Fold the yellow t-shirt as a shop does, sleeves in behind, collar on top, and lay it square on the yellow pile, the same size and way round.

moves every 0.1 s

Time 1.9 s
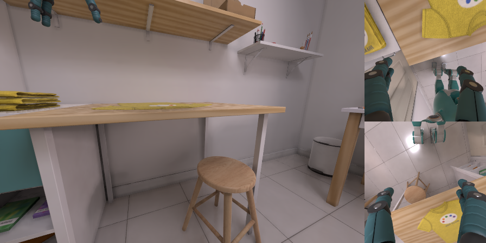C511 R515453297500600501400500503126t500425646i512574647m488574647e586421291 L429451338500600500600500497126t500575645i512426647m488426647e393428282 E502511

hold
R500498500 L500498500
R500495499e498502505 L500494499e500494499
R500490499e496501508 L500489499e501489498
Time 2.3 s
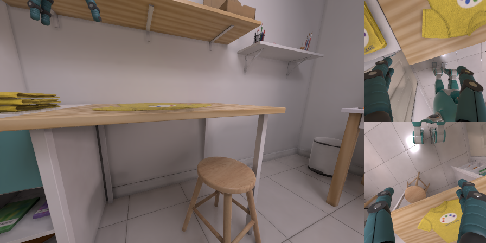C511 R515452297500600501400500503126t500425646i512574647m488574647e585423292 L428450338500600501600500497126t500575645i512426647m488426647e394428282 E502511

R500485500e496496507 L500485499e501484497
R500481500501500500500e496491505 L500482500e502481498
R500477500e495487503 L500477500501500500500e503478498
R500474500e494486502 L500473500e504477498
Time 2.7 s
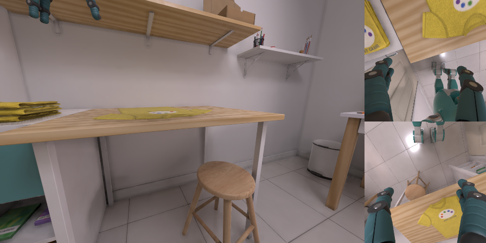C511 R515451296500600502400500503126t500425646i512574647m488574647e583427294 L428449338500600501600500498126t500575645i512426647m488426647e395428280 E502511

R500475500e495485501 L500474500e504478499
R500477500e496483500 L500476500e504478499
R500479500e498483499 L500478500e503479498
R500480500e499482498 L500481500e502479498
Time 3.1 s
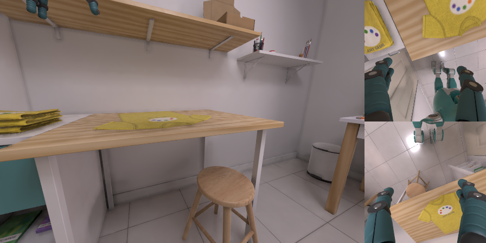C511 R515449295500600502400500503126t500425646i512574647m488574647e581429293 L428447337500600501600500498126t500575645i512426647m488426647e396427279 E502511

R500480500e499480497 L500480500e502479498
R500478499e499479496 L500478500e502478498
R500477499e500478496 L500477499e502478498
R500477499501500500500e500477495 L500476499e502477497
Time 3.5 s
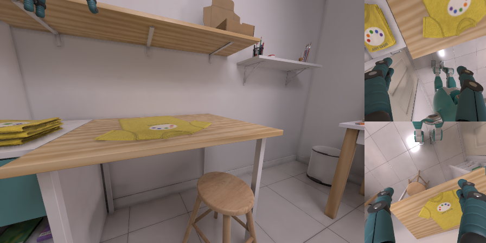C511 R515449294500600502400500503126t500425646i512574647m488574647e581429290 L428447335500600501600500497126t500575645i512426647m488426647e397427277 E502511

R500477500e500476494 L500477499501500500500e502477497
R500479500e500478495 L500479500e502479497
R500479499e500479495 L500478500e503479498
R500478499e500478494 L500477500e503478498
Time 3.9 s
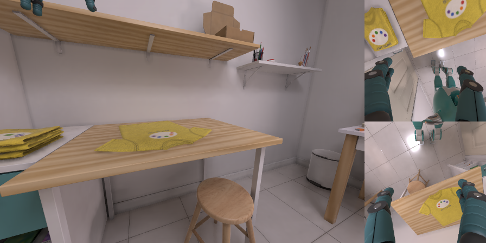C511 R515449292500600503400500503126t500425646i512574647m488574647e581429287 L428447334500600502600500497126t500575645i512426647m488426647e399427275 E502511

R500478499e500477494 L500478499e503478497
R500478499e500477493 L500477499e503477496
R500478499e500477492 L500477499501500500500e504477496
R500478500501500500500e499478491 L500478499e505477495
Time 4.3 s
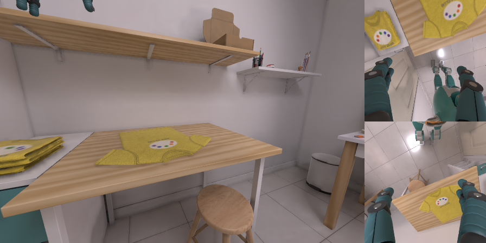C511 R515451290500600503400500503126t500425646i512574647m488574647e581431282 L428449332501600503600500497126t500575645i512426647m488426647e400429272 E502511

R500482500e499482492 L500482500e506481496
R500485500e499485493 L500485500e505484497
R500483500e499483490 L500484500e507482497
R500484501500500500500e499482487 L500485501500500500500e511481495
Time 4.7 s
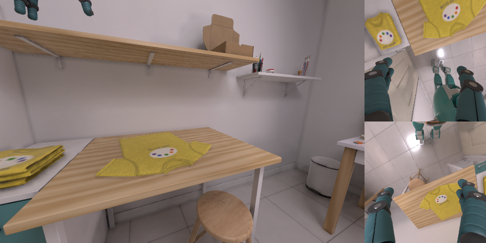C511 R515454290500600503400500503126t500425646i512574647m488574647e580434277 L428452331501600503600499497126t500575645i512426647m488426647e403432269 E502511

R500489502499500500500e500484485 L500490502499500500500e514483495
R501495503498500500500e500490489 L500497504499500500500e513489498
R501501504 L500504505498500500500
R500504505 L500507504
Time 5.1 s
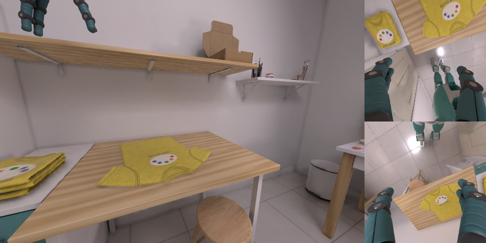C511 R515461291500600501400500503126t500425646i512574647m488574647e580437273 L428460333501600499600499497126t500575645i512426647m488426647e408435268 E502511

R499499502
hold
hold
hold
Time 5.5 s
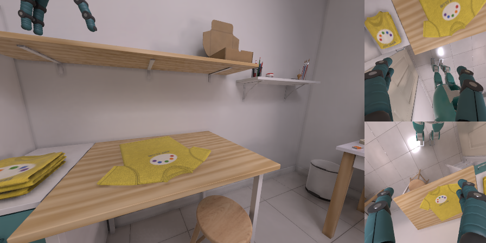C511 R515460291500600501400500503126t500425646i512574647m488574647e580437273 L428459332501600500600499497126t500575645i512426647m488426647e408435269 E502511

E512510
E537531
R500499499 E564554
R500499498500500500500 E576564
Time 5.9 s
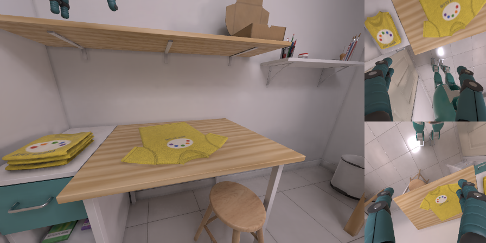C519 R526457287500600501402500519126t500425646i512574647m488574647e587434259 L447456343501600500598499480126t500575645i512426647m488426647e417431283 E512519

R500499499 E565555
hold
R500499500
hold
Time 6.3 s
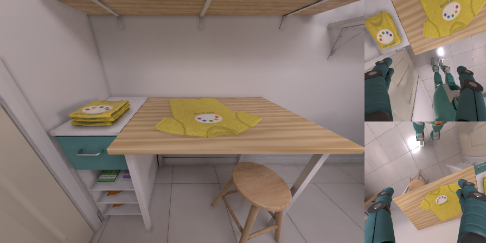C527 R537453282501600501407500537126t500425646i512574647m488574647e591430243 L469452351501600500593499463126t500575645i512426647m488426647e428427298 E522528

hold
hold
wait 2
E505493
E521471
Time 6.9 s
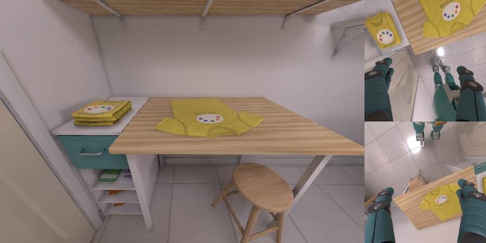C527 R537453281501600501408500538126t500425646i512574647m488574647e591430242 L471452351501600500592499462126t500575645i512426647m488426647e429428299 E523527

E543440
E561414
E567406
E558419
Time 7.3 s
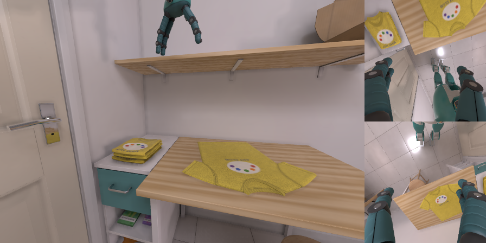C507 R550462272501600501419500559126t500425646i512574647m488574647e593439220 L502460355501600500581499441126t500575645i512426647m488426647e449436315 E537507

E537449
hold
hold
hold
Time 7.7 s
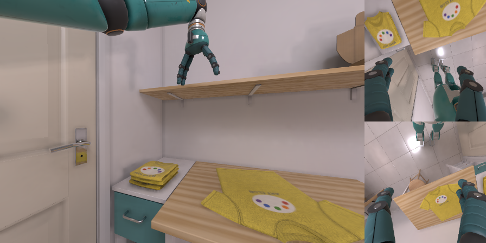C500 R554465268501600501425500566126t500425646i512574647m488574647e592442213 L514463356501600500575499434126t500575645i512426647m488426647e457439320 E542500

hold
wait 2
R497503501500499500500t500501500i500499500m500499500 L498503501500498500500t500499500i500501500m500501500
R494508502500497500500e499498499 L495508501500497500500t500498500e491500501
R491513503500495500500t500505502i500496501m500496501e499496498 L493513502500496500500t500495502i500504502m500504502e486499501
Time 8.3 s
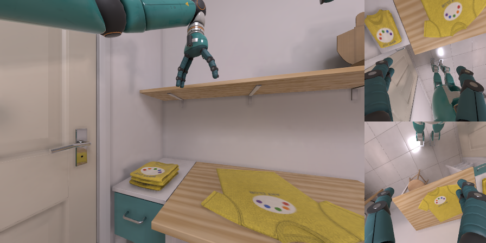C500 R552467269501600501423500564126t500426646i512573647m488573647e592442213 L513466356501600500577499436126t500574646i512427647m488427647e456440320 E542500

R489515504500494500500t500503500i500497500m500497500e498494498 L491516502500494500500t500497500i500503500m500503500e483499501
R486521506500493501500t500505502i500496501m500496501e497495500 L489522503500492500500t500495502i500504502m500504502
R483523507500491501500t500512503i500491503m500491503e495494501 L487523503500491500500t500488503i500509502m500509502
R481527507500490500500t500502499i500497499m500497499e495500507 L485528504500490500500t500497499i500503499m500503499
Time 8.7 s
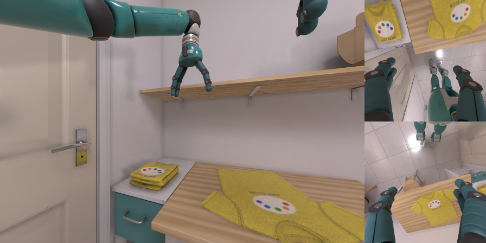C500 R546477271501600501416500554115t500434648i512566649m488566649e590439213 L508476357500600500584500446115t500565648i512433649m488433649e447441322 E542500

R480529507500489500500e497508512 L484530504500489500500t500500498i500501498m500501498
R481530508500489501500t500497497i500501498m500501498 L484530504500489500500t500503497i500499498m500499498
R481529508500489500500t500501499i500498499m500498499 L484530504500489500500t500499499i500502499m500502499
R480529508500489500500t500503500i500496500m500496500 L484530504500489500500t500497500i500504500m500504500
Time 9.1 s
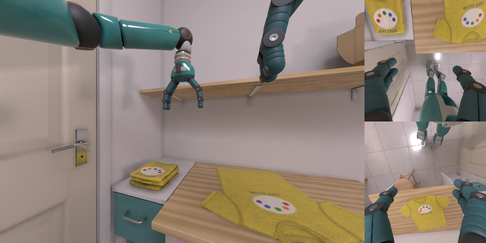C500 R537490275501600500408501539114t500434646i512564647m488564647e588444219 L501489359500600500592500461113t500566646i512435647m488435647e437446324 E542500

R480529508500489500500t500505500i500496500m500496500 L483529504500489500500t500495500i500504500m500504500
R480530508500489501500i500496500m500496500 L483530504500489500500i500504500m500504500
R480529507500489501500t500503500i500496500m500496500 L484530504500489500500i500504500m500504500
R480529508501489500500t500502500i500496500m500496500e491512516 L485530504500489500500t500498500i500504500m500504500
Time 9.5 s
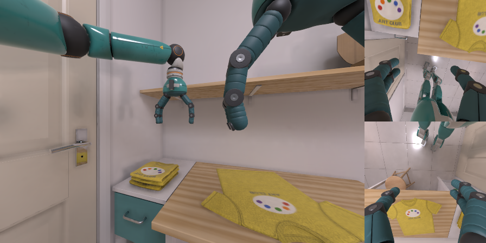C500 R528503278500600500403500523104t500438646i512559647m488559647e585451227 L494502361500600500597500477104t500562646i512440647m488440647e429450325 E542500

R480529508501489500500t500506500i500496500m500496500e490512516 L484530504500489500500t500494500i500504500m500504500
R480529507500489500500t500503500i500496500m500496500e489515516 L484530504500489500500t500497500i500504500m500504500
R480530508500489500500t500506500i500496500m500496500e488516516 L484529504500489500500t500494500i500504500m500504500
R480529508500489501500t500502500i500496500m500496500 L484529503500489500500t500498500i500504500m500504500
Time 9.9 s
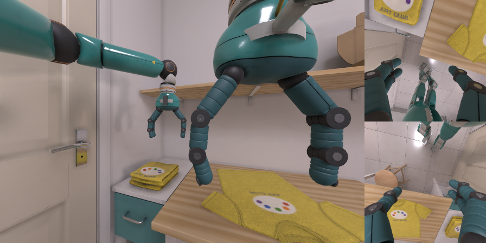C500 R520516281500600500400500506095t500443646i512555647m488555647e580457234 L487515363500600500600500494095t500556646i512444647m488444647e423454325 E542500

R480530508500489501500t500506500i500495500m500495500 L484531503500489500500t500494500i500504500m500504500
R480529508500489500500t500507500i500495500m500495500 L484530504500489500500t500493500i500505500m500505500
R481529508500490500500i500495500m500495500 L484530504500489500500t500494500i500505500m500505500
R481528508501490500500t500506500i500495500m500495500 L485528504500490500500t500494500i500505500m500505500
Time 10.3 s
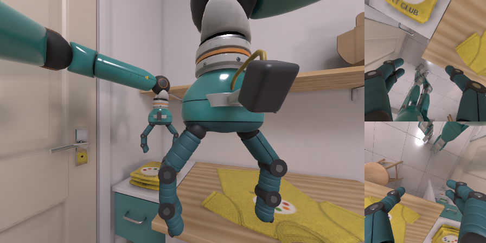C500 R511529285500600500400500490083t500450646i512550647m488550647e574465241 L480529365500600500599500510083t500550646i512450647m488450647e418458325 E542500

R482525507501490500500i500495500m500495500 L486526504500491500500i500505500m500505500
R485522505500492501500t500500499i500495500m500495500 L488522503500492500500t500500499i500505500m500505500
R488518504500494501500t500500499i500495500m500495500 L490518502500493500500t500500499i500505500m500505500e497501499
R492513504500495500500t500501500 L493514501500495500500t500499500i500504500m500504500
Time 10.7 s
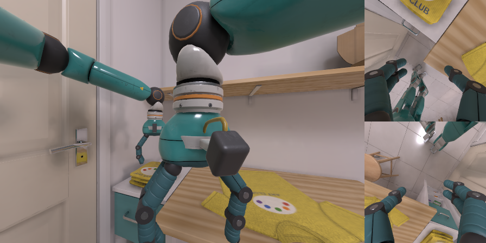C500 R505538287500600500402500479075t500452645i512544647m488544647e568472245 L475538366500600500598500522076t500548645i512455647m488455647e416461324 E542500

R494509503500496500500t500503500i500498500m500498500 L496509501500497500500t500497500
R497506501t500500501 L497506501500498500500t500496500
Rt500505500i500495500m500495500 Lt500496500i500504500m500504500
Rt500502500i500499500m500499500 Lt500490499i500509499m500509499
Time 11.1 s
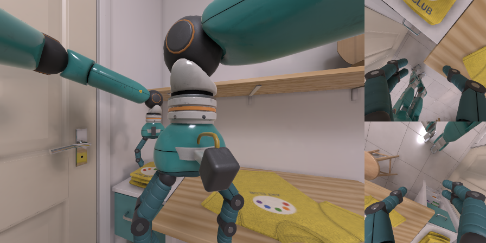C500 R504540288500600499403500476070t500455646i512541647m488541647e566473246 L474540366500600500597500524069t500544645i512458647m488458647e415461324 E542500

R500499500t500504500i500497500m500497500 Lt500499500i500500499m500500499
Rt500501500i500502500m500502500 Li500498500m500498500
Lt500504501
hold
Li500499500m500499500
